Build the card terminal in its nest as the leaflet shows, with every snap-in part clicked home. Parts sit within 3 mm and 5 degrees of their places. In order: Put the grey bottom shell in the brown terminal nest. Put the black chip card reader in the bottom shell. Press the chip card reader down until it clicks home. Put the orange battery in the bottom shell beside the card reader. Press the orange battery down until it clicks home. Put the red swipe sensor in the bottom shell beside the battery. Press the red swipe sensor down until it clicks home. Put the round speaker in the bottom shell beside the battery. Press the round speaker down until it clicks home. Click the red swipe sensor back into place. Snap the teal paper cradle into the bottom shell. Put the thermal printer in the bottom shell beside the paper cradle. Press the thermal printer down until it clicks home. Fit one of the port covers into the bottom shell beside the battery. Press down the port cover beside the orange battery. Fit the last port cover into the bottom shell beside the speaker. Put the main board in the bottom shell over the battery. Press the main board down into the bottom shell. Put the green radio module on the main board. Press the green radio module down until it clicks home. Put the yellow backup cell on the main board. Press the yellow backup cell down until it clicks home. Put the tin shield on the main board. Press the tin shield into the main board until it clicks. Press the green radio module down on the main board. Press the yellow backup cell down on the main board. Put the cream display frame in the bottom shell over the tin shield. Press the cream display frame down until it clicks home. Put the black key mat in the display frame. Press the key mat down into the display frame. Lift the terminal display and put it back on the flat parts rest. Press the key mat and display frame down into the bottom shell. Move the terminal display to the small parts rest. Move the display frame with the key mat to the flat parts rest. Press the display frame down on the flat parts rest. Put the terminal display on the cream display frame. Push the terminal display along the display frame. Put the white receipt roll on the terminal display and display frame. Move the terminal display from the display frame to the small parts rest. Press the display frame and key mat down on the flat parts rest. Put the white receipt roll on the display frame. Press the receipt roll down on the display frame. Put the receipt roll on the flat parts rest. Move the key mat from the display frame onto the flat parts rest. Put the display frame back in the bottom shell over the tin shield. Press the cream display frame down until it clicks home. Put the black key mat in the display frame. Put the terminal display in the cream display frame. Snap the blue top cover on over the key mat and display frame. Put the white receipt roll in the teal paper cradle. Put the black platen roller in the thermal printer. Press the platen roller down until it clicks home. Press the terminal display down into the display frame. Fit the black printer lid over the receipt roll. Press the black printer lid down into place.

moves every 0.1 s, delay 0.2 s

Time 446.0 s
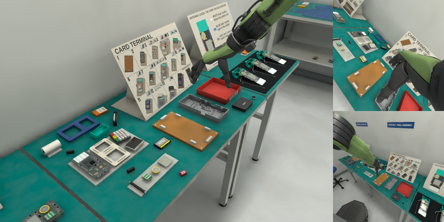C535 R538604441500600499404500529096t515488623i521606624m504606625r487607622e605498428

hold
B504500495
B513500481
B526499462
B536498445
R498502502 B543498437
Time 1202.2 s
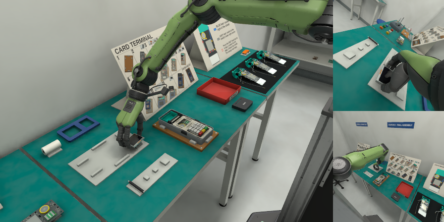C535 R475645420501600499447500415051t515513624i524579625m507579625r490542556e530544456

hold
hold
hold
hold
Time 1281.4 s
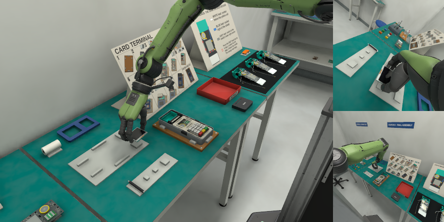C535 R479638416501600500444500417051t515513624i524580625m507580625r490542556e531534457

R533510478500503500500
R533507479500503500500
R527504483500503500500
R521502487
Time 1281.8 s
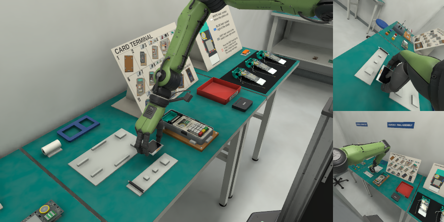C535 R493644407500600500441500420051t515513624i524580625m507580625r490542556e533538460

R511500493
R504500497
hold
hold
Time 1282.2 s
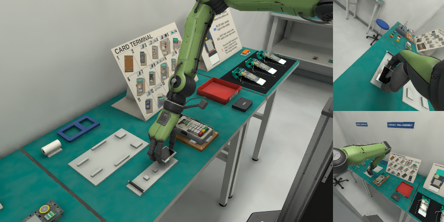C535 R502645402500600500438500421051t515514624i524580625m507580625r490542556e535539462

R500501500
R500505500e500506500
R500508500e500508500
R500506500
hold
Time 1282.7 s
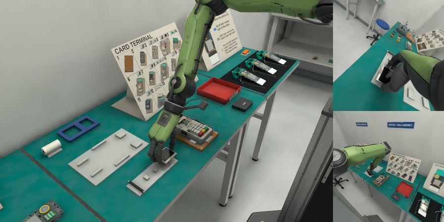C535 R502647402500600500439500421051t515514624i524580625m507580625r490542556e535540462

hold
hold
hold
R499501499498501501500
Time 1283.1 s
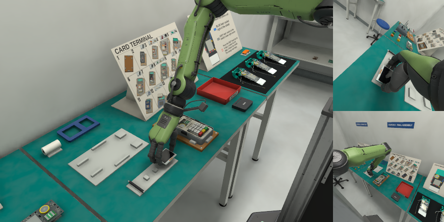C535 R502648402500600500439500421051t515514624i524580625m507580625r490542556e535542462

R499502498497501502500
R499501498498500502500
hold
hold
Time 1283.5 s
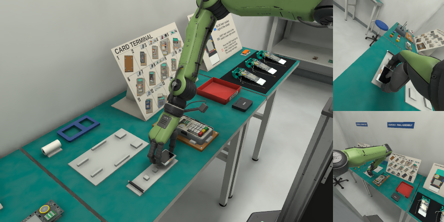C535 R501648401499600497438497422051t515514624i524580625m507580625r490542556e537544463

R500500500
hold
R500501500
R501502500
R500503500
